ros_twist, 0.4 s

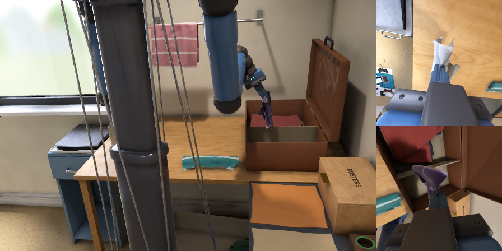R 503 -286 1056, 11 -49 -86, 19 -84 51, 3. L 426 478 933, 1 -5 -100, 21 -98 5, 3. Base. Camera -895 -507 1516, 85 37 -38, 37 -93 -8

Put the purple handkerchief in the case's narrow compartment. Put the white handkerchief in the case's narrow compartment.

right_twist: {linear: {x: -0.089, y: -0.086, z: -0.013}, angular: {x: -0.09, y: -0.01, z: 0.00}}
right_gripper: {position: 0.004}
left_twist: {linear: {x: 0.000, y: 0.000, z: 0.000}, angular: {x: 0.00, y: 0.00, z: 0.00}}
left_gripper: {position: 0.000}
cmd_vel: {linear: {x: 0.000, y: 0.000}, angular: {z: 0.000}}
